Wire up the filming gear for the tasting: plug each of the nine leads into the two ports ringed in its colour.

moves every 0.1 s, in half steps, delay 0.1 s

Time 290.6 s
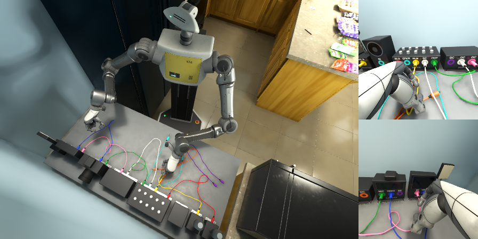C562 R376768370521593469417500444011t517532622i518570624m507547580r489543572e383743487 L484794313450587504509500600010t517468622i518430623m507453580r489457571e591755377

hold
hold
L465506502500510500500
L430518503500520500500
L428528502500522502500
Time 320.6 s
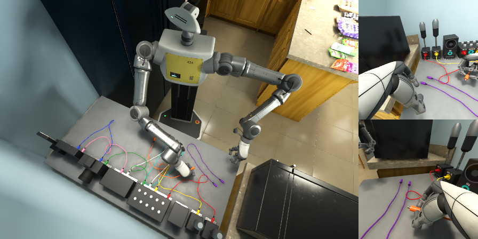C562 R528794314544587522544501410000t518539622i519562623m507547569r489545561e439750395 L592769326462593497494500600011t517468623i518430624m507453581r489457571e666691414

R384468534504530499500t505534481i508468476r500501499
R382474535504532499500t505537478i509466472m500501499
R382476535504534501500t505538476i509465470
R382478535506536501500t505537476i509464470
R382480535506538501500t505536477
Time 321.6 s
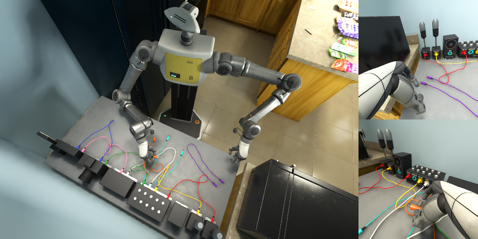C562 R465783331550586493475507403000t518542621i519564623m507548568r489546560e405761436 L592768326462593497494500600011t517468623i518430624m507453581r489457571e666691414

R379502537504544499500t504535477
R379502537504544499500t504534478
R380502535504546499500t504534478
R380500535504546499500t504534478e486498554
R382502535504546499500t504534478e487496550 L500498502
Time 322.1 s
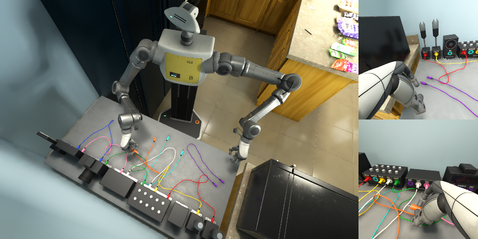C562 R436783340547586478441511420000t518543621i519565623m507548568r489546560e402763452 L592769326462593497494500600011t517468623i518430624m507453581r489457571e666691414

R380502535504546499500t504534478e492498545
R380502535505546497500t504534478e496500538
R380502535505546497500t504534478e497500534
R382502535502546498500t504534478e496500528
R383502536502546498500t504534478e497498522
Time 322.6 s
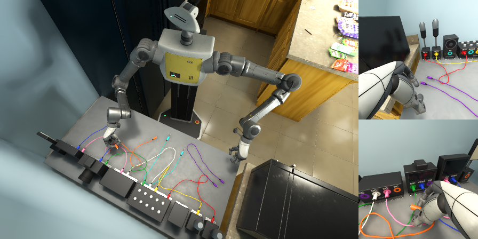C562 R400783349535585461412516455000t518543621i519565623m507548568r489546560e399762466 L592769326462593497494500600011t517468623i518430624m507453581r489457571e666691414

R382502535503544497500t504534478e497498516
R380504535503544497500t504534478e498496510
R382506533500542498500t504534478e497496505
R384510534500542498500t504534478e496496501
R383514536501542496500t504534478e493496494
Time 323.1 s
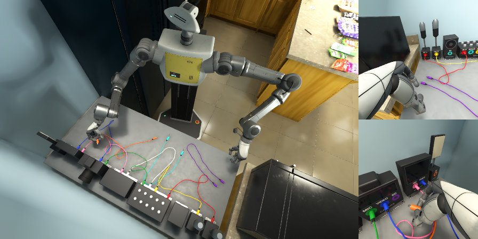C562 R368785358520584451402520493000t518543621i519565623m507548568r489546560e398761470 L592769326462593497494500600011t517468623i518430624m507453581r489457571e666691414

R382516533501540496500t504534478e492496490
R382518533500538498500t504534478e491494486
R384518534500536498500t504534478e490490481
R384518534500534498500t504534478e485486476
R387520530500532498500t504534478e484486470
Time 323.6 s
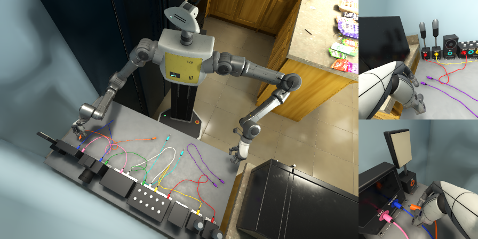C562 R339788366507584446405523523000t518543621i519565623m507548568r489546560e395759468 L592768326462593497494500600011t517468623i518430624m507453581r489457571e666691414

R396524518500528498500t504534478e484486460
R411528505500524500500t504534478e486484452
R437530488500516500500t504534478
R464530476t504534478
R485520482t504534478
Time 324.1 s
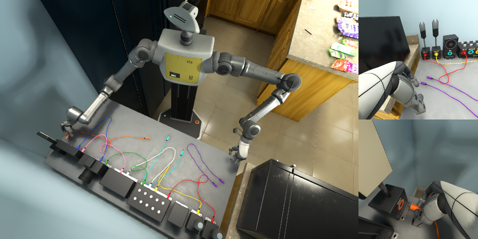C562 R315796366498584446412525541000t518543621i519565623m507548568r489546560e391754455 L592768326463593497494500600011t517468623i518430624m507453581r489457571e666691414

R497506495t504534478
Rt503533479i508463472
R502498502500502502500t502528483i507466477m500501499r500501499
R500500502t501524487i506470482m500501497r500501498
R500500502500500500500t501519490i505474486
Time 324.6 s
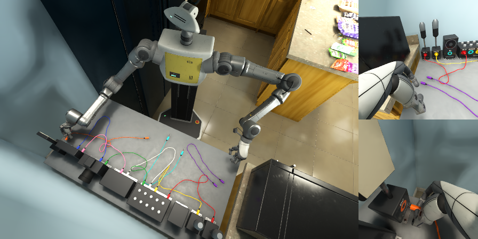C562 R314797365497584446413524542000t518542621i519564623m507549567r489547560e391754454 L592768326462593497494500600011t517468623i518430624m507453581r489457571e666691414

Rt500515493i504478490m500500499
Rt500517492m500500501r500500501
R500498498502498498500t500518492i504481490m500500502
R500496490505498497500t501519492i504481489
R499496487t500519492
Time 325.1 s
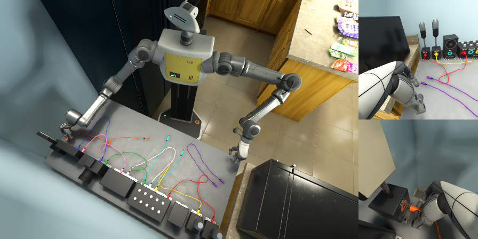C562 R314797364499585447413525542000t518539622i519562624m507549567r489547559e391753452 L592768326462593497494500600011t517468623i518430624m507453581r489457571e666691414

R498498491t500519492m500499501
R499498496t500519492r500500501
R498498498t500519492
R497498495t500519492
R496498491t500519492
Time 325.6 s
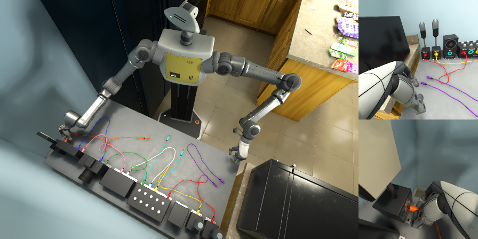C562 R313797362499585448413525542000t518539622i519562624m507548567r489547560e390752449 L592768326462593497494500600011t517468623i518430624m507453581r489457571e666691414

R496496491t500520491
Rt501524488i505477485
Rt502528486i506473482
R499500494t503531483i507470478
Rt504535480i508467474
